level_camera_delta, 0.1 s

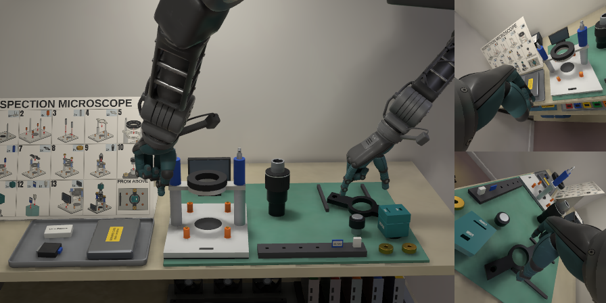R 321 624 1428, 6 98 20, -99 9 -14, 62, tips 15 -6 124, 15 99 125, 6 43 74, -10 40 66. L -131 501 1141, 0 100 0, 42 0 -91, 0, tips 21 -44 80, 17 -48 125, 6 -43 75, -10 -40 66. Base. Camera 701, 0 35 94, 100 1 0

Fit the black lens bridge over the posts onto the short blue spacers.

R500505501500500500500t500501500i500500500m500500499r500500499 L500500500500500500500t500500500i500500500m500500500r500500500 B500500500
